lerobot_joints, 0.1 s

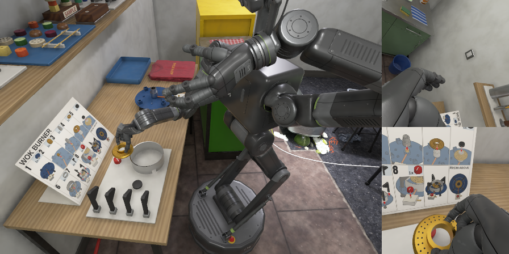R joints 25 11 -27 100 -18 -98 94, 524 -198 117, 35 15 -93, 38 -92 0, 29, tips 15 16 124, 14 77 125, 6 44 63, -10 42 57, -22 41 51. L joints 17 124 31 125 -80 50 -28, 380 218 683, 68 -72 -16, -63 -68 37, 96, tips 15 12 123, 21 -106 124, 4 -106 125, -13 -107 122, -28 -104 102. Torso joints 381. Base. Camera 527 593 901, -30 -67 -68, -91 42 -1
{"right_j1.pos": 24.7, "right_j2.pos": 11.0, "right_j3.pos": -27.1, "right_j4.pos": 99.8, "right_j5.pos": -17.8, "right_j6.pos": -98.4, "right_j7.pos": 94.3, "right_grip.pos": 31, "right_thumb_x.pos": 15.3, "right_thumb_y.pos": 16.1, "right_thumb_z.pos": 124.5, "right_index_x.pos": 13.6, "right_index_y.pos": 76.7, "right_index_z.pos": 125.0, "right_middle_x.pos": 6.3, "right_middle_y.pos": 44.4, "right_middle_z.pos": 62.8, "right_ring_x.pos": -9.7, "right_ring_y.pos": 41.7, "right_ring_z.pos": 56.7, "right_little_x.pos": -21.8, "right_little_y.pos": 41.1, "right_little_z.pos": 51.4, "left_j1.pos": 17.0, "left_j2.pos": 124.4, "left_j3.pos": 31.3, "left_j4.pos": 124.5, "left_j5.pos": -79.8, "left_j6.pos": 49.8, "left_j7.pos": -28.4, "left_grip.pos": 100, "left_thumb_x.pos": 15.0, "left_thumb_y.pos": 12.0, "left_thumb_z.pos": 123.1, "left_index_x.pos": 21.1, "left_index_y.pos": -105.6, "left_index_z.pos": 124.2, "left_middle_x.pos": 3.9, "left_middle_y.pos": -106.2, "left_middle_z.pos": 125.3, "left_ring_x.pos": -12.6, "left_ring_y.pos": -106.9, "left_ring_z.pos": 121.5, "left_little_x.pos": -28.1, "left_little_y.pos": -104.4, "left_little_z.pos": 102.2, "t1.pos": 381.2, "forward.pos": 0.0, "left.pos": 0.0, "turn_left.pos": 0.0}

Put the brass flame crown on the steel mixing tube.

{"right_j1.pos": 19.2, "right_j2.pos": 16.3, "right_j3.pos": -22.0, "right_j4.pos": 108.7, "right_j5.pos": -15.7, "right_j6.pos": -101.3, "right_j7.pos": 92.3, "right_grip.pos": 15, "right_thumb_x.pos": 18.4, "right_thumb_y.pos": 53.4, "right_thumb_z.pos": 113.2, "right_index_x.pos": 19.7, "right_index_y.pos": 40.2, "right_index_z.pos": 113.3, "right_middle_x.pos": 6.3, "right_middle_y.pos": 44.3, "right_middle_z.pos": 62.7, "right_ring_x.pos": -9.8, "right_ring_y.pos": 41.7, "right_ring_z.pos": 56.7, "right_little_x.pos": -21.3, "right_little_y.pos": 40.7, "right_little_z.pos": 51.4, "left_j1.pos": 17.1, "left_j2.pos": 124.4, "left_j3.pos": 31.2, "left_j4.pos": 124.6, "left_j5.pos": -79.9, "left_j6.pos": 49.8, "left_j7.pos": -28.4, "left_grip.pos": 100, "left_thumb_x.pos": 15.0, "left_thumb_y.pos": 11.9, "left_thumb_z.pos": 123.1, "left_index_x.pos": 21.1, "left_index_y.pos": -105.6, "left_index_z.pos": 124.2, "left_middle_x.pos": 3.9, "left_middle_y.pos": -106.2, "left_middle_z.pos": 125.3, "left_ring_x.pos": -12.6, "left_ring_y.pos": -106.9, "left_ring_z.pos": 121.5, "left_little_x.pos": -28.1, "left_little_y.pos": -104.4, "left_little_z.pos": 102.2, "t1.pos": 381.3, "forward.pos": 0.2, "left.pos": 0.0, "turn_left.pos": 0.0}
